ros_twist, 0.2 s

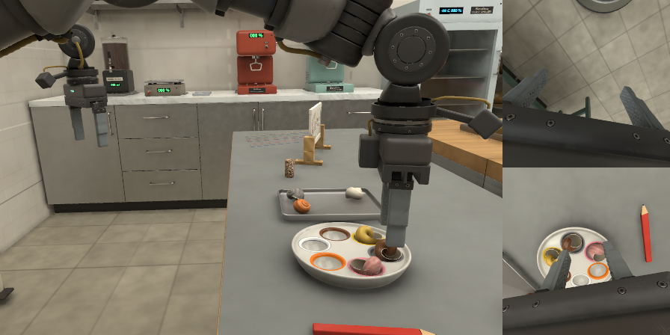R 534 -692 72, 0 0 -100, -87 -50 0, 50. L 457 -22 116, 0 0 -100, 0 100 0, 110. Camera 112 -851 269, 70 66 -27, 68 -73 -2

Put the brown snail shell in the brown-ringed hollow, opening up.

right_twist: {linear: {x: 0.058, y: 0.024, z: -0.041}, angular: {x: 0.00, y: -0.01, z: -0.29}}
right_gripper: {position: 0.046}
left_twist: {linear: {x: 0.000, y: 0.000, z: 0.000}, angular: {x: 0.00, y: 0.00, z: 0.00}}
left_gripper: {position: 0.110}
